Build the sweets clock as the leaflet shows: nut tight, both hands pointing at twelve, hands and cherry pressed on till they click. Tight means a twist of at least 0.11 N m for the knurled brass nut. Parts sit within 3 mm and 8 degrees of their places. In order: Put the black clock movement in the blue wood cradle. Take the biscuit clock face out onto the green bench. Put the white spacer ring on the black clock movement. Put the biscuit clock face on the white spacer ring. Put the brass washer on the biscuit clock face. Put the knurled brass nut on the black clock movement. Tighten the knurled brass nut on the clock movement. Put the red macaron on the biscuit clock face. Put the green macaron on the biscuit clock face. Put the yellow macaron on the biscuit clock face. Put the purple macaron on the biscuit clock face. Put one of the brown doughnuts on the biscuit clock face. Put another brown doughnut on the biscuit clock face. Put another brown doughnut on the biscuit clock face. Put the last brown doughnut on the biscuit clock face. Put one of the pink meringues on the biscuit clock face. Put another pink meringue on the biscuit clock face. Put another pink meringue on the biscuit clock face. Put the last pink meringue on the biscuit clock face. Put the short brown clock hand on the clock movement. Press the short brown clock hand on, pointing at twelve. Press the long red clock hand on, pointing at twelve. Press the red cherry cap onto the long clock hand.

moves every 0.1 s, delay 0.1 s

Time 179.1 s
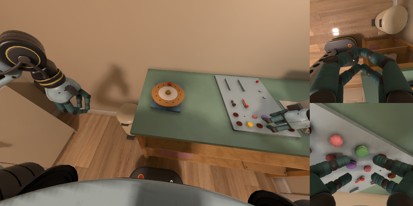C553 R626608306485592536408500462033t519476610i519525610m481524610r481476609e622558211 L426583308501600500527500596000t518505630i519492630m481492630r481506630e372549258

R499508499i500500499m500500499r500499500
R499506499r500499500
R500504499
hold
Rt500499500
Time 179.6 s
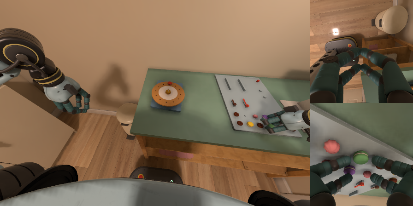C553 R626611307485592536408500461031t519477609i519524609m481524609r481476609e622558211 L426583308501600500528500596000t518505630i519492630m481492630r481506630e372549258

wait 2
Ri500500501
Rt500504501i500495501m500495500r500505500
hold
Rt500504500r500505500
Rt500505500i500495500m500496500r500505500
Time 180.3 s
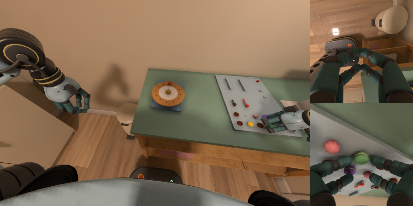C553 R626611307485592536408500461025t519479609i519521609m481521609r481479609e622558211 L426583308501600500528500596000t518505630i519492630m481492630r481506630e372549258

Ri500495500m500496500r500505500
Rt500499500i500500501m500496500r500505500
Rt500498500i500501500m500496500r500505500
Rm500496500r500505500
Rm500496500r500505500
